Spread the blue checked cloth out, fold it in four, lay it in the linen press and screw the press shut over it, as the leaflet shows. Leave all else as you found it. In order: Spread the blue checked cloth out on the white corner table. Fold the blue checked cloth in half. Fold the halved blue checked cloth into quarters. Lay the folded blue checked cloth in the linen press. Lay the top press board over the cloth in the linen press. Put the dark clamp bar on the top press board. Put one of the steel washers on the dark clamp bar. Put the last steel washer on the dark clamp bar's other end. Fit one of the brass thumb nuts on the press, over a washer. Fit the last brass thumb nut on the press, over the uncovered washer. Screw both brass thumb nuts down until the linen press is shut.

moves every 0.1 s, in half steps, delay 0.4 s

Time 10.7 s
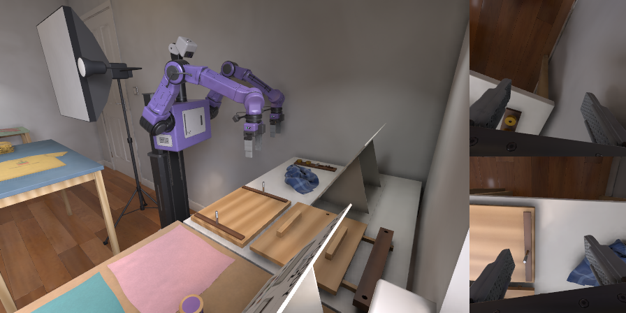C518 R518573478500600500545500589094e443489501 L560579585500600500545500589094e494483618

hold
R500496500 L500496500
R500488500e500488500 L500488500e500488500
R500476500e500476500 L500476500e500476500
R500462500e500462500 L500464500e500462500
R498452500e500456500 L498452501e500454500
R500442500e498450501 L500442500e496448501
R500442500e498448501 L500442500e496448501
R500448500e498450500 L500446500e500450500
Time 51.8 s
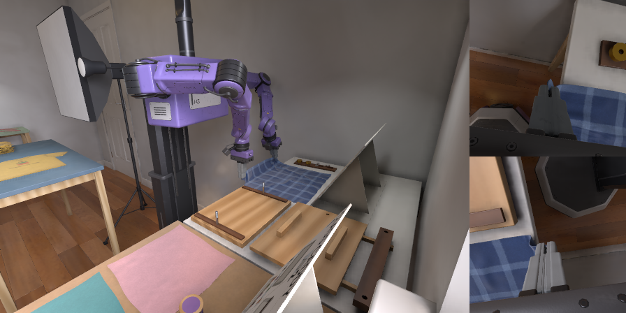C518 R505606491499600500422500563002e497501424 L553604551527590534578500437002e539503599

Re498514501
hold
R500500500
hold
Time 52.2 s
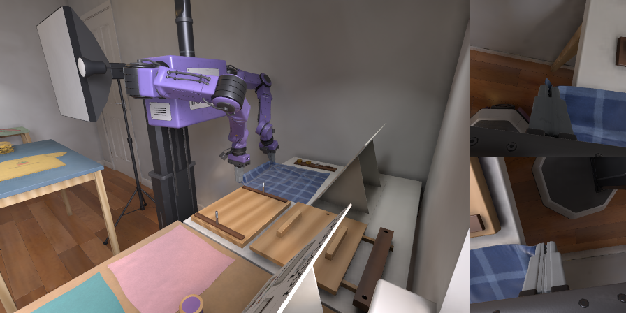C518 R502611493499600500422500563002e496509424 L550609554527590534578500437002e540505598

R500500498500500500526 L500500498500500500526
hold
L500500500
hold
L500498500
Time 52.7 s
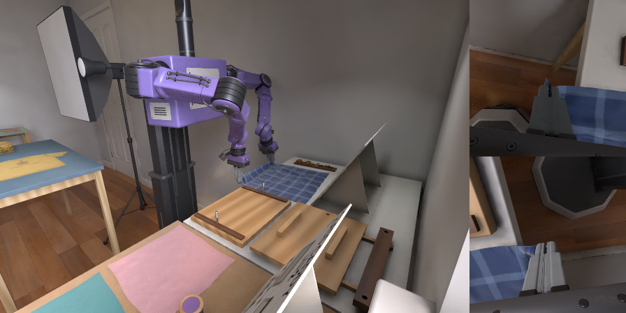C518 R502611493500600500422500563013e496510424 L550609554527590534578500437010e540505598

R498484501 L498482500
R498462501 L498462501
R512438491e501460480 L512438491
R535426471e495448460 L535424473
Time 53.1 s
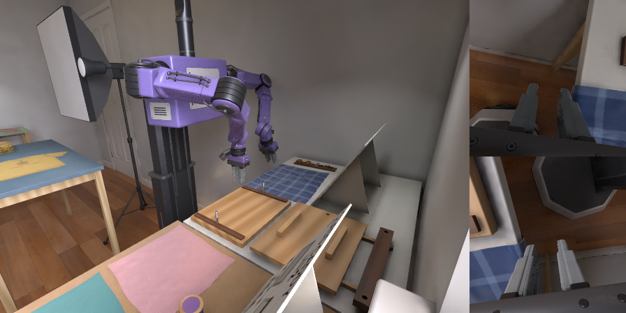C518 R502611493500600500422500563028e496510424 L550609554527590534578500437028e540505598

R565438449e487462448 L563438449495498503500
R586464432500498500500e484478447 L581468433490498508500
R598492422e482502453 L593498425485498513500
R603508419500498500500e483510459 L595512426482498514500
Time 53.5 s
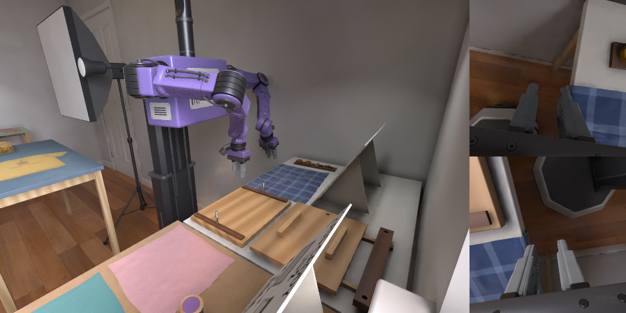C518 R504602492500600500422500563028e496503420 L552599552527590533578500437028e535503603

R602512421500498500500e485518468 L595514426482498514500
R602514423e490520481 L593516425481498512500
R600514423498496500500e492524490 L594514423481496512500
R600514423e493528496 L594516423481496512500
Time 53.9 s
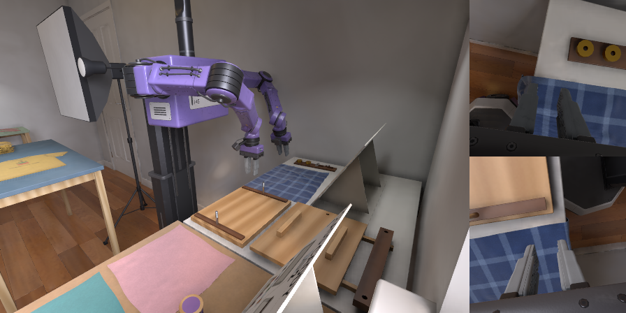C518 R521598478499600500421500562028e493501411 L569597539520594526579500438028e544501595

R600514423500496498500e497532503 L596516424480496514500
R602514423e499532512 L593518425480498514500
R597514428500498498500e506534526 L588516430481498512500
R589512434499498498500e508534537 L580516436483498510500
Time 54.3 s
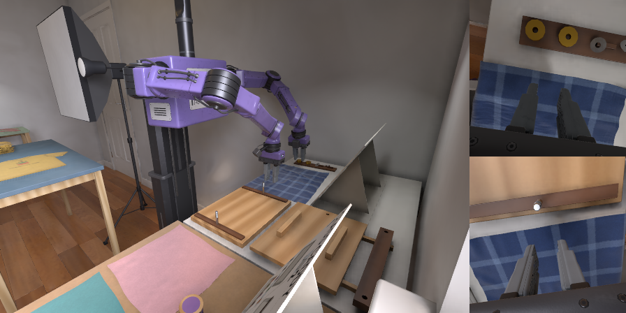C518 R540600464499600500420499560028e491506408 L586599525511598516580500440028e553501582

R567508448499498498500 L563512451486498507500
R545504465 L543508467491498504500
R524502483 L522504485496500501500
L507502496
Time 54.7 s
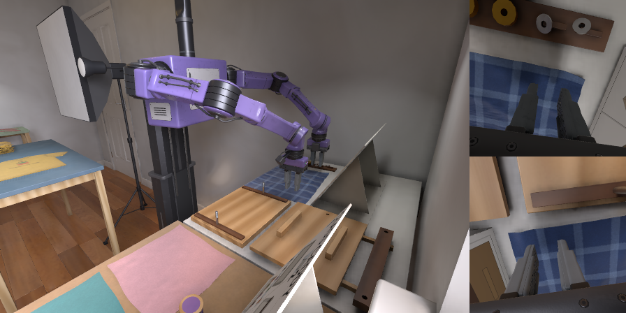C518 R558603450499600500419499559028e492512413 L603602511502600504581501441028e560504567

R502500500
L498500500500500500500
hold
L500500500
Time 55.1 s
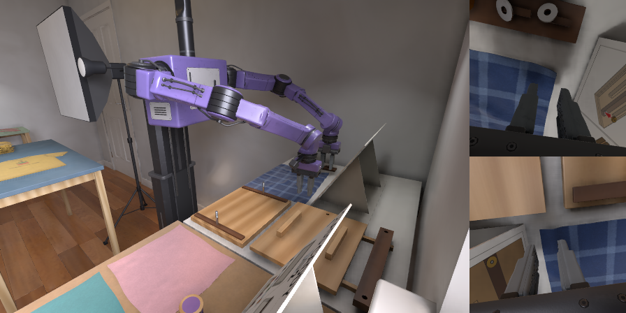C518 R564603445500600500419500559028e493515417 L609603506500600500581500442028e561506561

hold
R500500500
R500514500 L500514502
R500532500 L502532500
R498542500 L502544500
R500540498 L502542500
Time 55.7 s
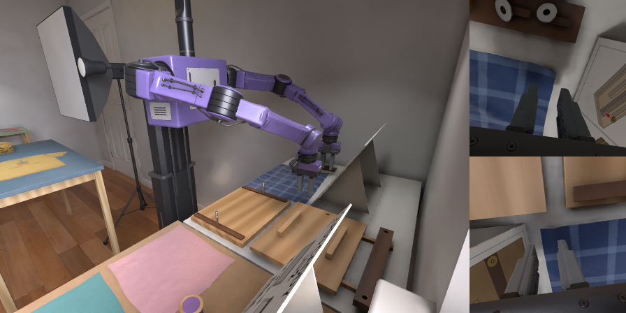C518 R564604445500600500419500559028e493515416 L609604506500600500581500442028e561506561

R500532500 L502532500
R500524500 L500522500
R498514500 L500512500
hold
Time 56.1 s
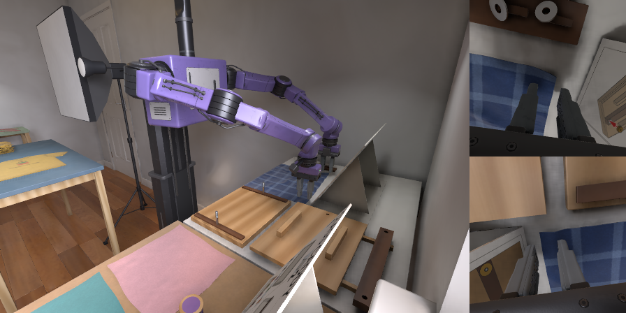C518 R564609445500600500419500559028e493518420 L609609507500600500581500442028e561510558

hold
hold
R500504500500500500472 L500504500500500500472
hold
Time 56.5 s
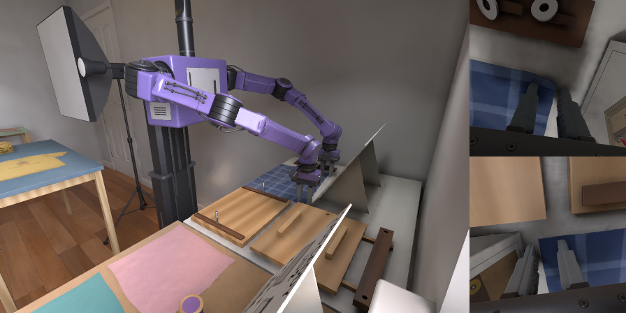C518 R564613445500600500419500559028e493520422 L609613507500600500581500442028e561511557

L500504500
hold
R502498499 L502498499
R507480497 L505480497
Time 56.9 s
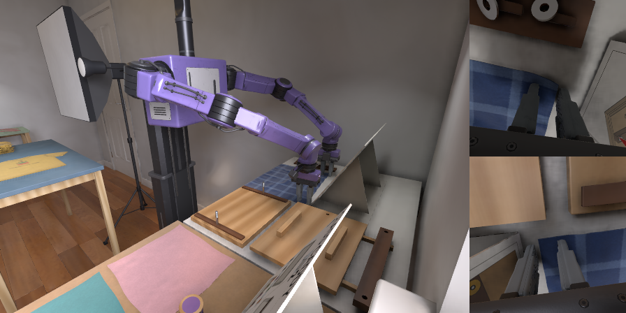C518 R564613445500600500419500559007e493520422 L609613507500600500581500442002e561511557

R511460496 L510460494
R512438494e505470479 L512438493500502500500
R512430493e503468478 L510428490
R515426489e503466480 L513424489
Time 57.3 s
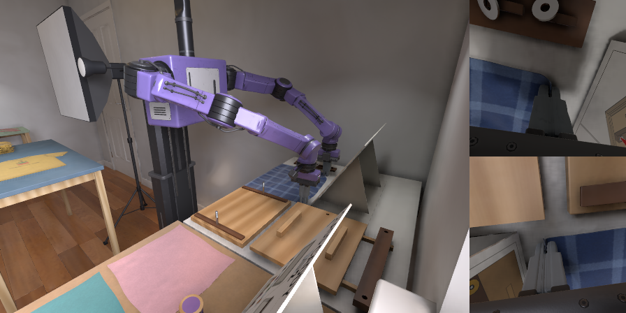C518 R564613445500600500419500558002e493520421 L609613506500600500581500442002e561511557

R510430494 L508430492
R490438508 L492438508e494474536
R463446528500502502500 L465448529
R435454551 L437454551
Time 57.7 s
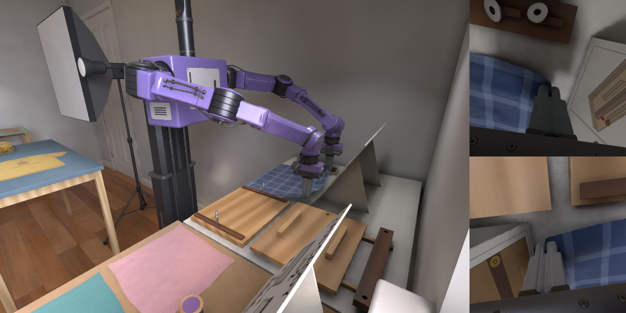C518 R567601444500600500419500559002e493514417 L611601505500600500581500441002e562505559

R415460565e484454455 L420460564
R408464571e487458466 L412464568500502502500
R413468566e491460477 L416468563
R430474554501502502500e495466487 L431474550
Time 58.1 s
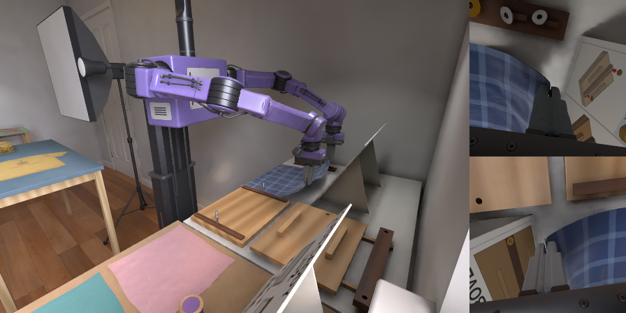C518 R564590446500600500419501559002e492504411 L609590507501600500581500441002e559499569

R450486538 L450484538
R473492518 L475492521
hold
R500500500500500500500 L498502500
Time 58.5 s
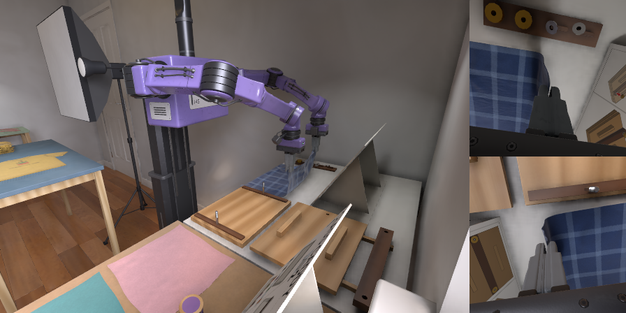C518 R548583459501600499419501559002e490497405 L593583519501600500580499440002e551496587

hold
R500500502
hold
hold
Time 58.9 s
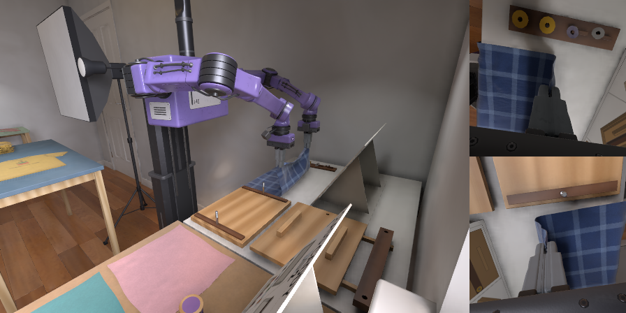C518 R543582462500600500420500560002e490495405 L589582523500600500580500440002e548496590

hold
hold
R488506509 L487506511
R472514522 L470514524
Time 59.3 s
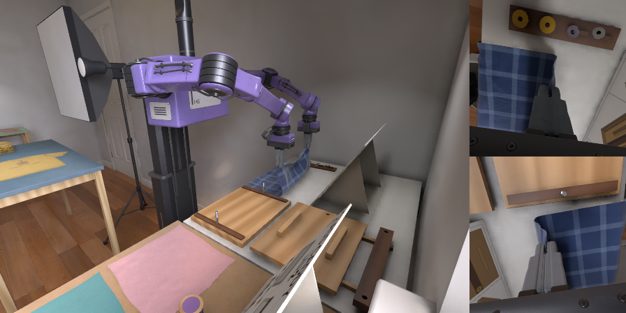C518 R543582462500600500420500560002e490495405 L588582523500600500580500440002e548496590

R450524538e503506505 L447524541
R435530549500498500500e504512507 L433530552500498500500
R423536556 L422536560
R422538560500498500500 L418540561
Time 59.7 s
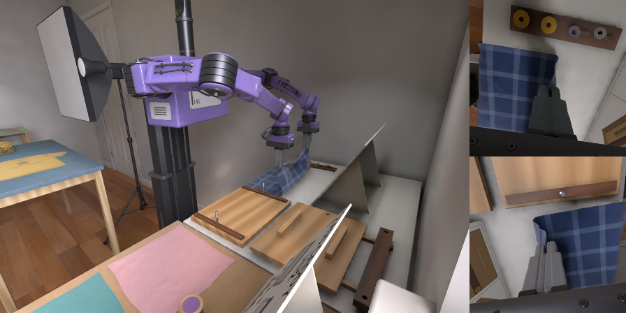C518 R541583464500600500420500560002e490495406 L586583525500600500580500440002e547497592

R428542555500498500500e512514527 L425542557500498500500
R438542547e511524525 L433544550
R448546537 L447544541
R457546533 L455546533
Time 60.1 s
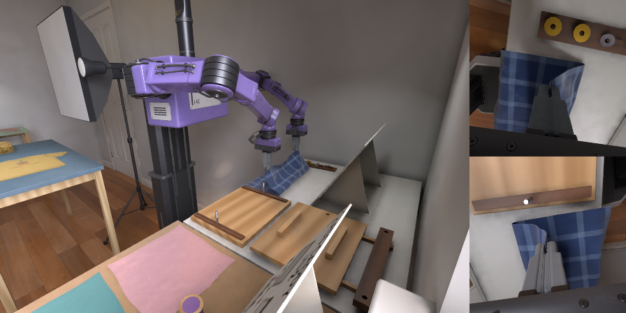C518 R528589474500600500419500559002e492497408 L573589535500600500581500441002e536500602

R461550528 L461548528
R465548527 L465550527
R473542520 L472542522
R480532516e501526513 L479534518
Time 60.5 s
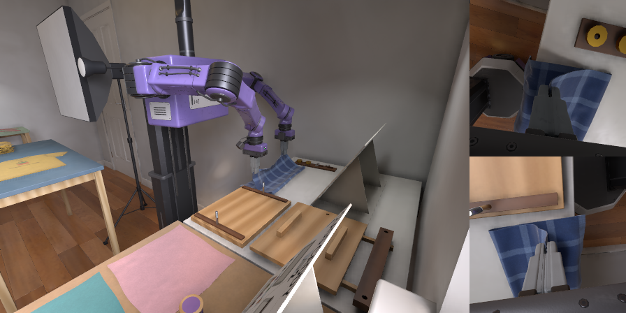C518 R518598482500600500419500559002e494501413 L562598543500600500581500442002e528501608

R485524511 L488524509
R490520506 L490518506
R495512503 L495510503
hold
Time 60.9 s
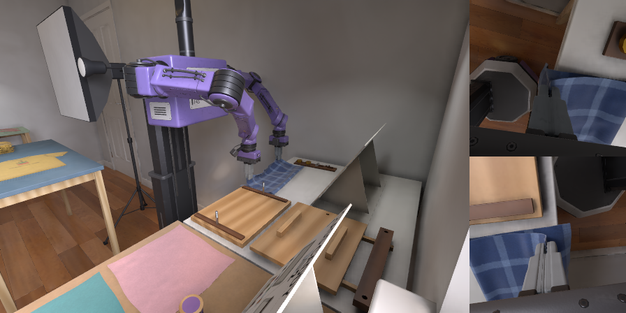C518 R512606486500600500419500558002e495506417 L557606548500600500581500442002e527501609

hold
hold
hold
R500500498500500500530 L500500498500500500529
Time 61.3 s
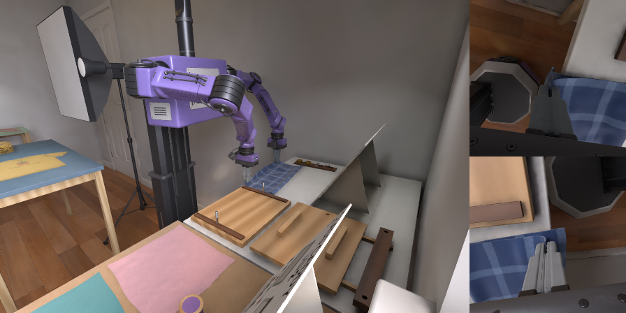C518 R511609487500600500419500559002e495508418 L555609549500600500581500442002e527502608

hold
R500500500 L500500500
hold
R500488502 L498488501
R498466501 L496470501
